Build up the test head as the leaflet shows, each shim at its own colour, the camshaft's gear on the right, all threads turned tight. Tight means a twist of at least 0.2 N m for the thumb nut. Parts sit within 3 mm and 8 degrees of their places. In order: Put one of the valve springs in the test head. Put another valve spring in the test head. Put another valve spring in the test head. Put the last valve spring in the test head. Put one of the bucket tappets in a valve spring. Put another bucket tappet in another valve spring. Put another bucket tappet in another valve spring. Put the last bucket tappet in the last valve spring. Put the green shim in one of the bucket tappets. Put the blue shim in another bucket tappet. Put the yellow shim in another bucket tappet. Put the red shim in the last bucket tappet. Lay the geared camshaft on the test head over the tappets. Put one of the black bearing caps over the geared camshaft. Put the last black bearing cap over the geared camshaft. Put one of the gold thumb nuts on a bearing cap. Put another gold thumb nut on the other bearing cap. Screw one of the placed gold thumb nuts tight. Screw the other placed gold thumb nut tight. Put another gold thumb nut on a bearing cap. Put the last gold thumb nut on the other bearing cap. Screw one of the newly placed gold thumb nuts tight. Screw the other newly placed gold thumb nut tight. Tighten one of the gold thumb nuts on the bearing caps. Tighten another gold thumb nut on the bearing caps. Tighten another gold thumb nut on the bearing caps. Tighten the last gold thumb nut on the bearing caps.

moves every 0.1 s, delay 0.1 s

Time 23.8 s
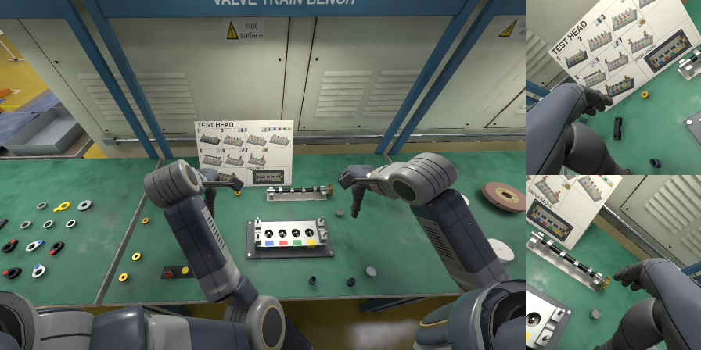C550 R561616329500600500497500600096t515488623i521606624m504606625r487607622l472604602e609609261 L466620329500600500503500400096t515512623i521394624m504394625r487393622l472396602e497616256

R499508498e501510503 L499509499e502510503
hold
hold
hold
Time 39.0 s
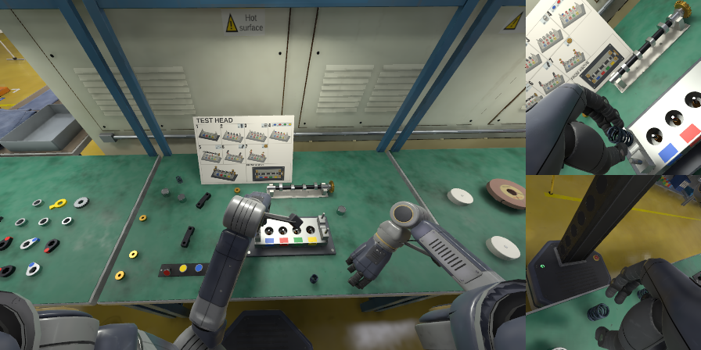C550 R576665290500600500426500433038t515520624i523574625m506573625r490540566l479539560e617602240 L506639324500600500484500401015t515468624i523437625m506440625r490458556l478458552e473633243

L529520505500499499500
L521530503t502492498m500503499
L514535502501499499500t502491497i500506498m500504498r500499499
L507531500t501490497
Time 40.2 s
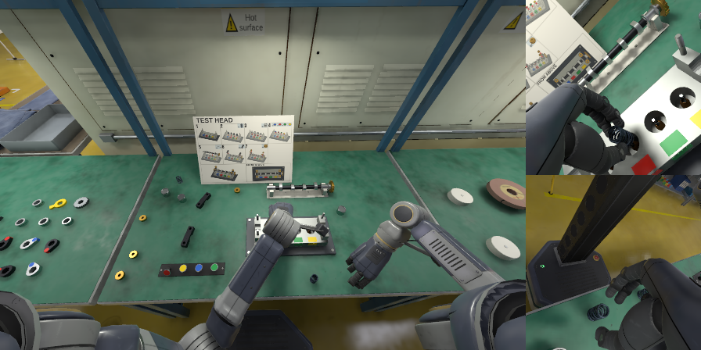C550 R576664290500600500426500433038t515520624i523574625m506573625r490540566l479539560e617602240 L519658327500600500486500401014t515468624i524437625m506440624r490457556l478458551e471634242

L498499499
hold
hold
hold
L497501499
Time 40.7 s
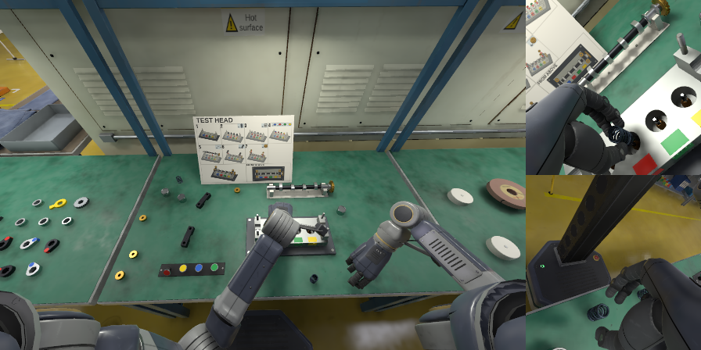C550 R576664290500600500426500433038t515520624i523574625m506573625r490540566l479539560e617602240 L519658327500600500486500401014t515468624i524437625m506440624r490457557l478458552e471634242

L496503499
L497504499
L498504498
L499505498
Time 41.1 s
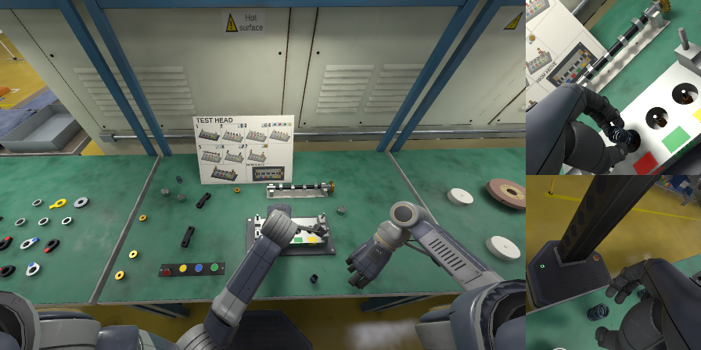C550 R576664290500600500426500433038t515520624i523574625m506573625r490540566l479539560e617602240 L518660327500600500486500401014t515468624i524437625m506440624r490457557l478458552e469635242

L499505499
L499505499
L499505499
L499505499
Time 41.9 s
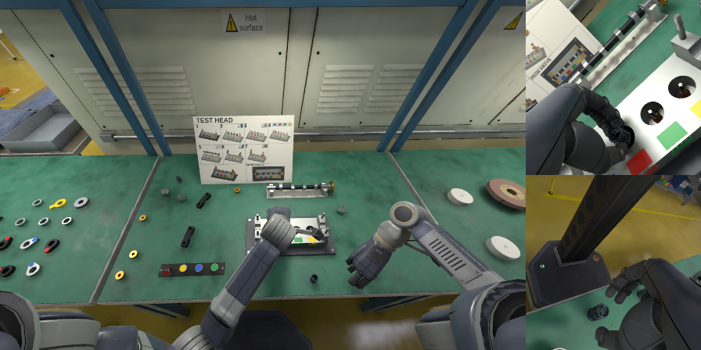C550 R576664290500600500426500433038t515520624i523574625m506573625r490540566l479539560e617602241 L518664327500600500486500401014t515468624i524437625m506440624r490457557l478458552e468635241

L499499500t503491497i499506498m500503499r500500499
Ll500500499
L499500500
hold
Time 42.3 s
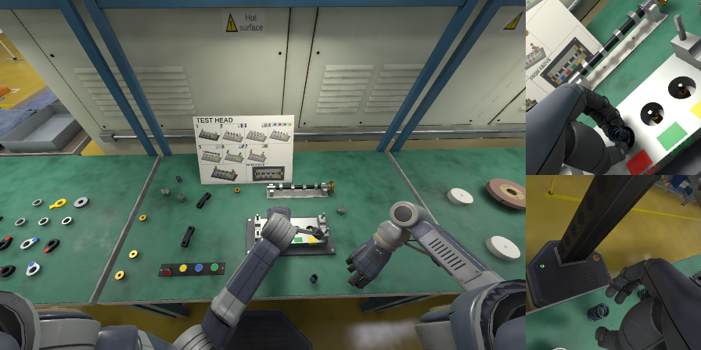C550 R576665290500600500426500433038t515520624i523574625m506573625r490540566l479539560e617602240 L518664327500600499486499401014t516468624i524438625m506441624r490457556l478458551e468635241

hold
hold
R498504498 Lt501494499i499505499m500501500
R497509497
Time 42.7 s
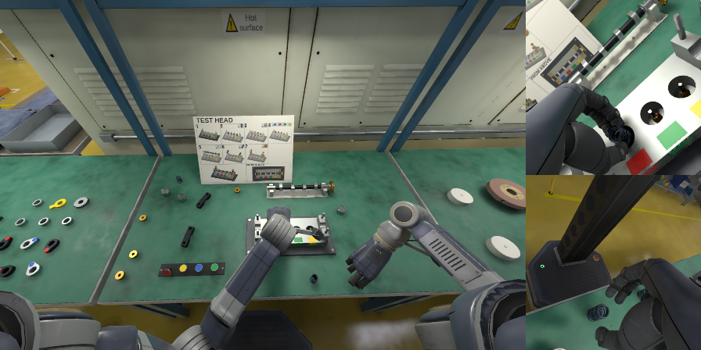C550 R576665290500600500426500433038t515520624i523574625m506573625r490540566l479539560e617602241 L518664327500600500486500401014t516468624i524437625m506441624r490457556l478458551e468635242

R497511497
R497511497
R497509497
R497507497
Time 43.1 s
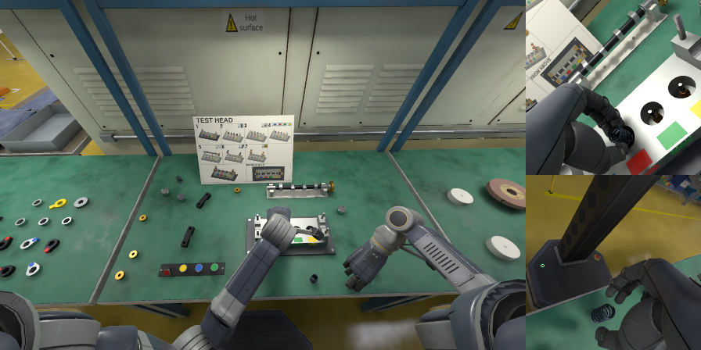C550 R575670289500600500426500433038t515520624i523574625m506573625r490540566l479539560e616604240 L518664327500600500486500401014t516468624i524437625m506440625r490457556l478458551e468635241

hold
hold
hold
Rt500508500i500492500m500492500 Lt500497499i499502499
R499500499500501500500t500512500i500488500m500489500 Lt500499500i500500501m500501500
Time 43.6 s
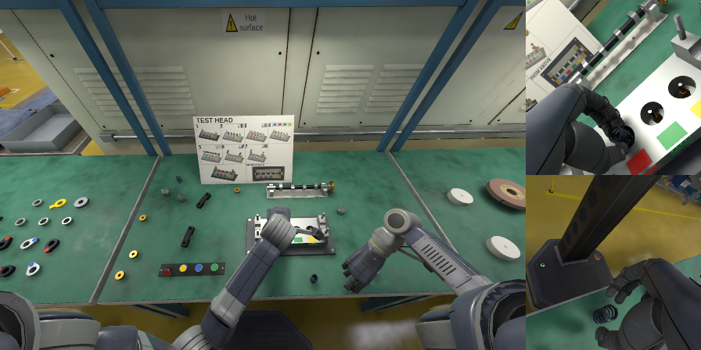C550 R574671288500600500426500433035t515522624i523572625m506571625r490540566l479539560e616605240 L518664327500600500486500401015t516468624i524437625m506440625r490457556l478458551e468635241

Rt500512500i500489500m500489500 Lt500502500i500498500m500498500
R499499499500500500500t500503500i500499500m500499500 L499498499t500501500i500499500m500499500
Rt500506498i500498499m500498499r500500498l500500498 L499489500t500501500i500498500m500498500
Rt501510497i499496499m500496498r500500497 L497477501501499500500t500502500i500497500m500497500
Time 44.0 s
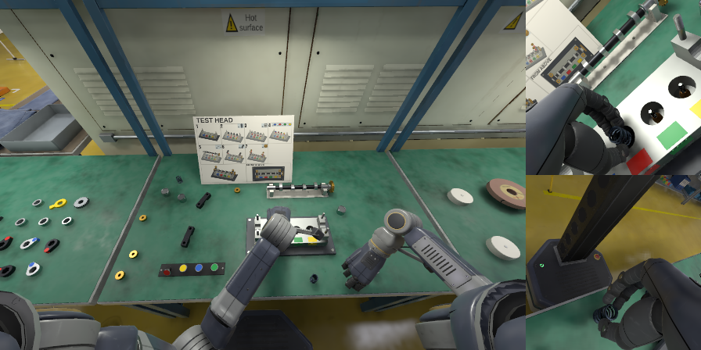C550 R574671288500600500425500433018t515531624i523563625m506564625r490540566l479539559e616605239 L518662327500600500486500401018t515470624i524436626m506439625r490457556l478458551e468635242

Rr500500497l501500497 L489470504500497500500t500509500i500491500m500489500r500502503l500501501
Ri499495499m500494498r500500497 L479467510500496500500t500509500m500489501r500502506l501502505
Rt500505499i500497499m500496499r500500497l501500498 L468470517500496500500r500502506l500502504
Rr500500497l500500498 L460476521500496500500r500500503l501502504
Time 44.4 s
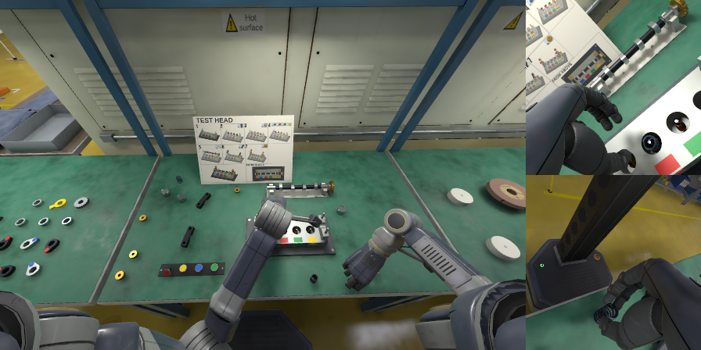C550 R574671288500600500425500433015t516532624i523562625m506563625r490540562l479539556e615605240 L510649332500600500491500400036t515479624i524427626m506428625r490460561l478460555e473634245

R499498500r500500497l500500498 L455482524500496500500r500500502l501501504
R499496500r500500497l500500498 L454486525500496500500r500500502l501500504
R499489499500502500500 L453491526500495500500r500501503e509494516
R497483501500505500500r500501498l500501498 L452494526501495500500r500500502e508494518
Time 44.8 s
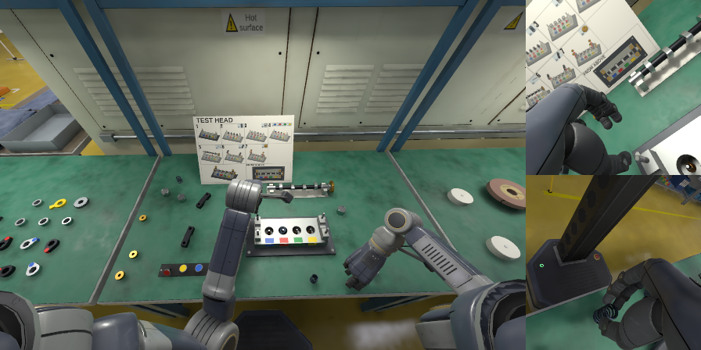C550 R574669288500600500425500434015t515532624i524562625m506563625r491540558l479540553e616604239 L490643342500600500498500400038t515480624i524427626m506427626r490460564l479461559e476632251

R491479507500510500500 L452496526501495500500r500500502
R483477514500516500500 L451498526500495500500
R474478522500522500500r499502499l500501499 L451500526500495500500
R468480528500526500500 L452502526501496500500
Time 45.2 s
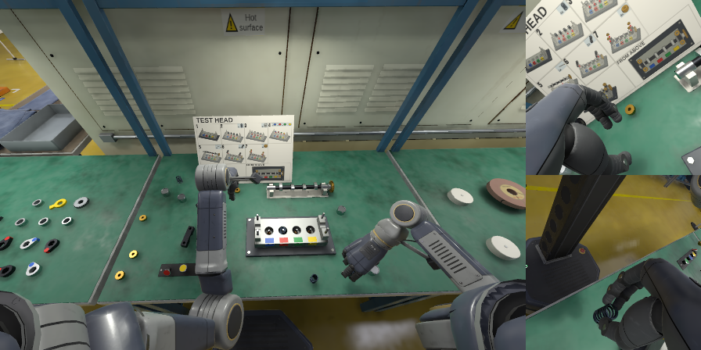C550 R569661293500600500414500449015t515532624i524562625m506563625r491541557l479541552e616605239 L472642353500600499504499400038t515480624i524427626m506427626r490460566l479461559e477629259

R465483530500527500500e493510513 L452503526501496500500
R465486531501527500500t500508498i499497499m500496498r500501499 L452504526501495500500
R465489532501527500500t500509498m500495498 L452505526501495500500
R465491532500527500500t500509497i499496499 L453506526500495500500e492486531
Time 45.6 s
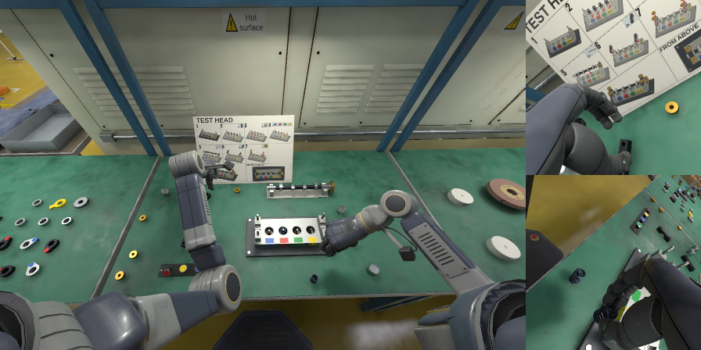C550 R553653308500600500400500492015t515532624i523562625m506563625r490543556l478541551e611611246 L449644366501600500512500401038t515480624i524427626m506427626r490460566l479461559e474624274

R464493532500527500500 L453508526500495501500e490485531
R464496532501527500500 L453509526501495501500e485485529
R467501529501525500500 L453510525501495500500
R471506524501521500500 L453512525501495500500
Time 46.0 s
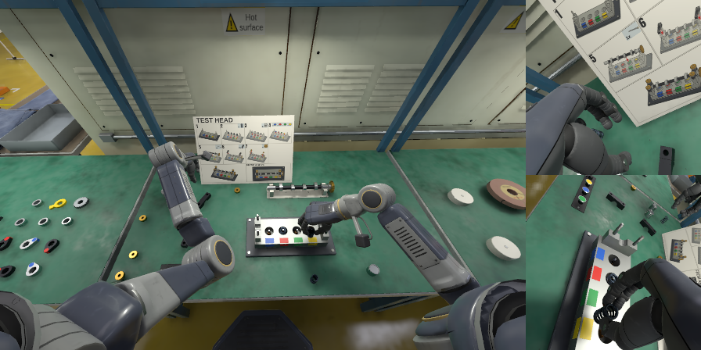C550 R539652320500600499404500526015t515532624i523562625m506563625r490543556l478541551e607615252 L431648376500600500518500402038t515480624i524427626m506427626r490460566l479461559e470619284

R481510516501516500500 L454514525501495500500
R490511509501512499500 L455516524501496501500
R496508503t500507499i500497499 L458519523501496501500
Rt500505499i500498499m500497499 L462522521501495500500
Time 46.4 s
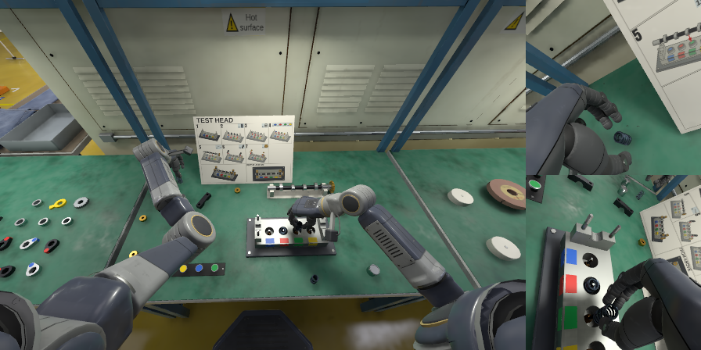C550 R532656326500600499412500547015t515532624i523562625m506563625r490543556l478541551e602619256 L411655387500600500524500403038t515480624i524427626m506427626r490460566l479461559e459612295

R500500499501500500500 L474522515501496500500
L486519508
L495511502500499501500
hold
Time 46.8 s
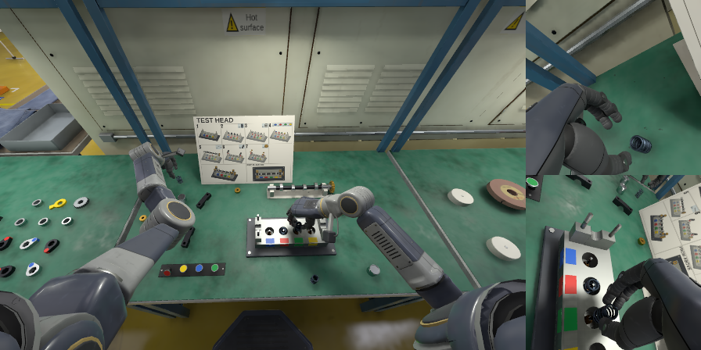C550 R532656327500600500412500547015t515532624i524562625m506563625r490543556l478541551e601620255 L401664392501600500529500404038t515480624i524427626m506427626r490460566l479461559e446606301

L501499499
hold
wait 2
L501500499
hold
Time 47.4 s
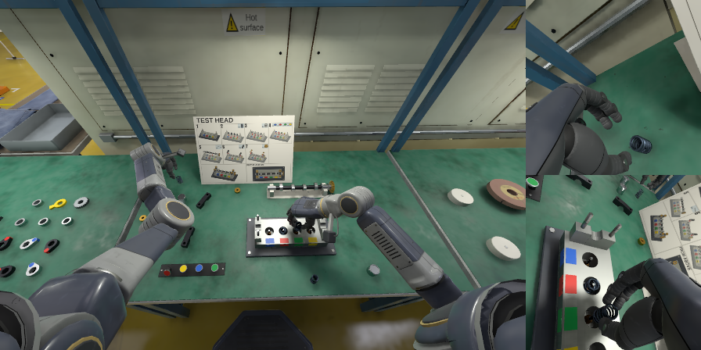C550 R532656327500600500412500547015t515532624i524562625m506563625r490543556l478541551e601620255 L401664393500600500529500404038t515480624i524427626m506427626r490460566l479461559e446606301

hold
hold
R500501499
R500503498
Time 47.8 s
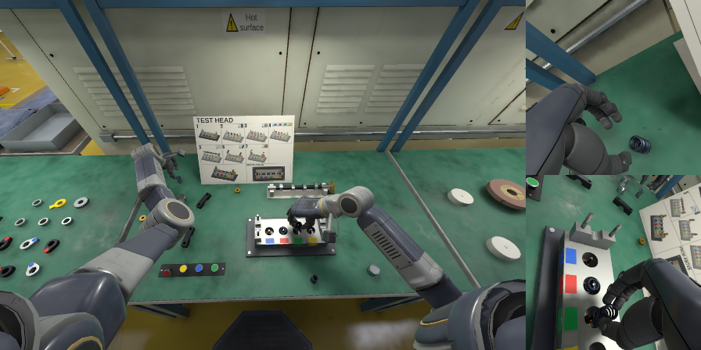C550 R532656327500600500412500547015t515532624i524562625m506563625r490543556l478541551e601620255 L401664393500600500529500404038t515480624i524427626m506427626r490460566l479461559e446606301

R500504498
R500505499
R501506499
R501506498
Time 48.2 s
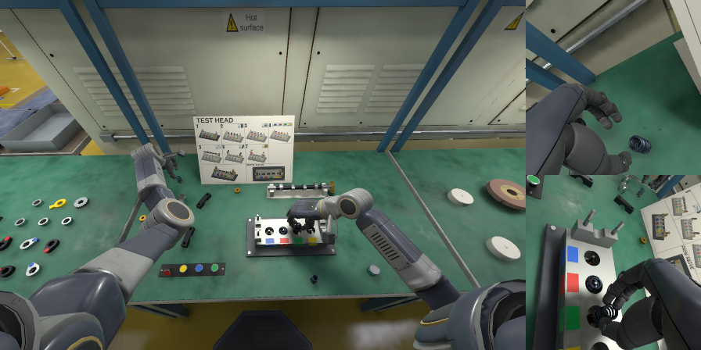C550 R532658327500600500412500547015t515532624i524562625m506563625r490543556l478541551e601620255 L401664393500600500529500404038t515480624i524427626m506427626r490460566l479461559e446606301

R500505499
R500504499
R500505499
R500505499
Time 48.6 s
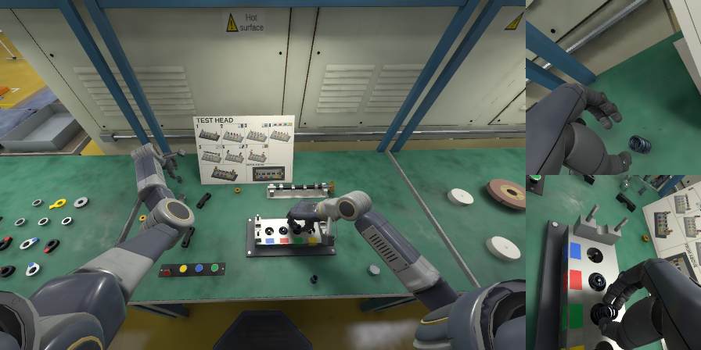C550 R533661326500600500412500547015t515532624i524562625m506563625r490543556l478541551e600621253 L401664393500600500529500404038t515480624i524427626m506427626r490460566l479461559e446606301

R500505499
R500505499
R499505499
R499505499
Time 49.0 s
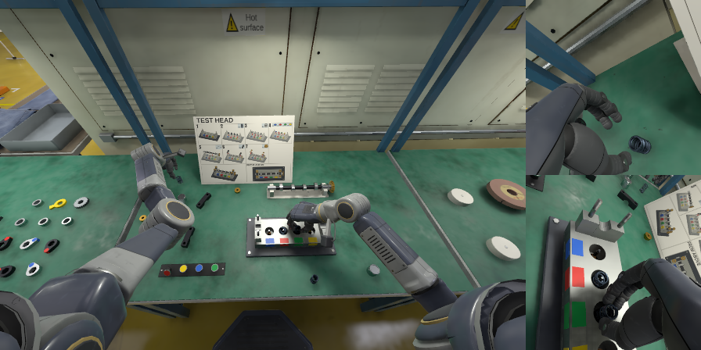C550 R532664326500600500412500547015t515532624i524562625m506563625r490543556l478541551e599622253 L401664393500600500529500404038t515480624i524427626m506427626r490460566l479461559e446606301

R500505499
R500499499t501507498m500496499
R500499499t501508498i499497499
Rm500495498
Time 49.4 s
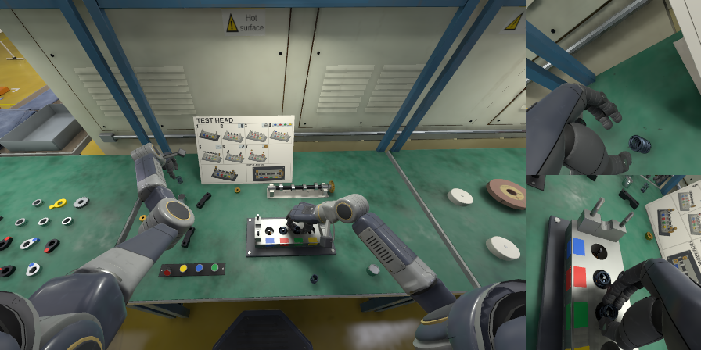C550 R532664327500600500412500547015t515532624i524562625m506563625r490543556l478541551e599622253 L401664393500600500529500404038t515480624i524427626m506427626r490460566l479461559e446606301

hold
hold
hold
R501500499t500507498 L506505496
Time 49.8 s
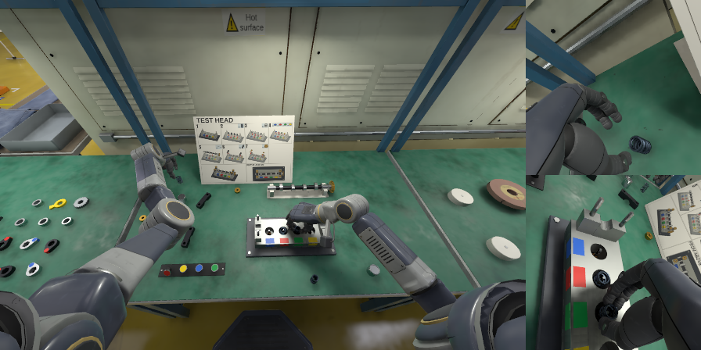C550 R532664326500600500412500547015t516532624i523562625m506562625r490543556l478541551e599622253 L401664393500600500529500404038t515480624i524427626m506427626r490460566l479461559e446606301

R501500499500501500500t500503499i500499500m500498499 L510510494
Rt500499500i500501500m500501500 L509512495
R500498499 L505511497
R501489499t500498500i500502500m500502500 L502510497
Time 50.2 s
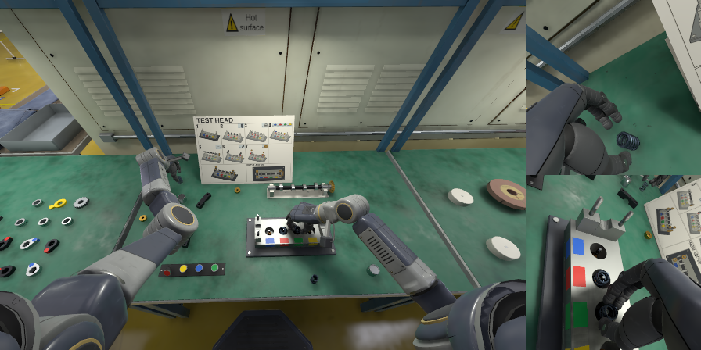C550 R532664326500600500412500548018t516531624i523563625m506564625r490543556l478541551e599622253 L404669391500600500529500404038t515480624i524427626m506427626r490460566l479461559e448609299

R504478499500502500500t500497500i500503500m500503500 L500508498t500496500i500505500m500505500
R513469497500506501500t500494500i500506500m500506500r500500501l500500501 L500504499t500488500i500513500m500513500
R523464495500509501500t500492500i500508500m500508500r500500503 L500501499t500488500
R532463494500510500500t500493500r500499503l501498505 Lt500496499i499503499m500502499
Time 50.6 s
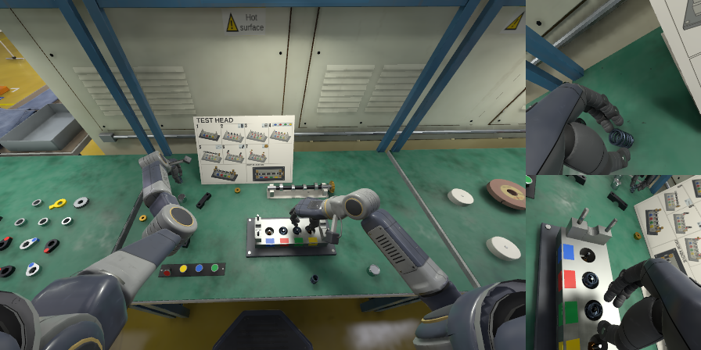C550 R538652326500600500416499554030t516525624i523569625m506570625r490542557l478541552e602620251 L404671391500600500529500404018t515470625i524437626m506438626r490460566l479461559e448609298

R538466494500510500500r500498506l500499503 Lt500493498i499504499m500503498r500500498l500500498
R542469494499510500500r500499504l501497504 Lt500491497i499504498m500505497r500500497
R544471494499510500500i500501500r500500504l501498503e514487485 Lr500500497l501500497
R544474493500511500500r500500502e513486483 Lm500504499r500500497
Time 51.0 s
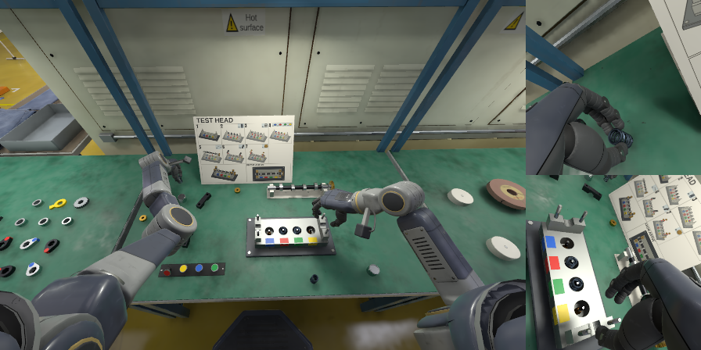C550 R556638324499600500426500567037t516521624i523573625m506573625r490541563l479538557e608615243 L404671391500600500529500404015t515468624i524439625m506438625r490460563l479461557e447609298

R545476493500511500500r500500502 Lr500500497l501499498
R547477493499511500500r500500502l500501501 Lr500500497l500500498
R547479493499510499500r500500502 Lt501494499i499503500r500500497l500500498
R546482493500510499500r500499501l500501501 L500498499l500500498
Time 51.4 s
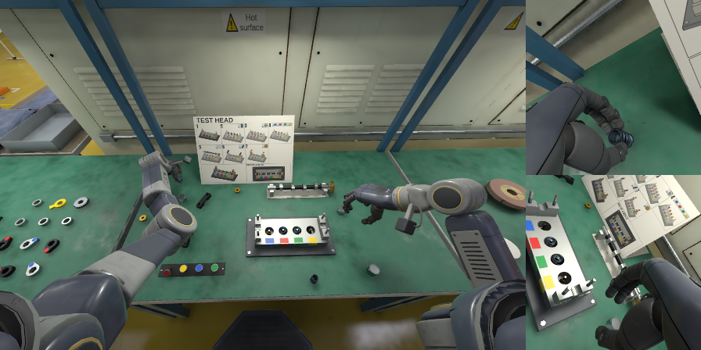C550 R576628321500600500437500578037t516521624i523573625m506573625r490541565l479539559e612610236 L404671391500600500529500404015t515468624i524438625m506438625r490460560l479460554e447609299

R543486493500509500500 L500495498t500495499r500499498l500499498
R533493494500507500500l500500501e503493490 L502490497i500503499m500503499l500499498
R522500496500505500500e502495493 L507486495
R511502498e501498497 L519485490500501500500t500494498r500499499l500499499
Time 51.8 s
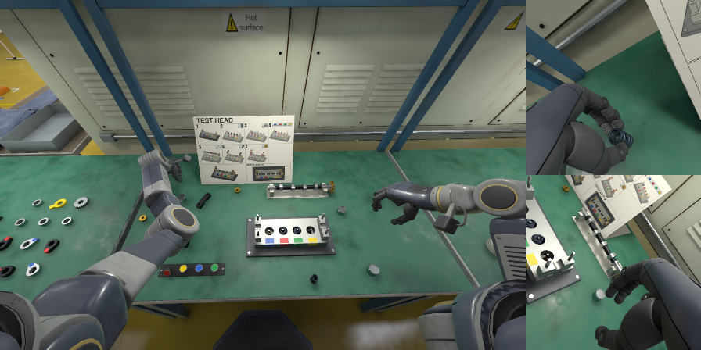C550 R591625319499600500447500584037t516521624i523573625m506573625r490540566l479539560e613608230 L405667390500600500529500404015t515469624i524438625m506438625r490459558l479459552e450610298

Re500499501 L531487485500503500500
R500499499 L540489480500504500500
L546490477500503500500t500492498i499503499m500504498r499499499
L548491476499503500500t501491498i499504499
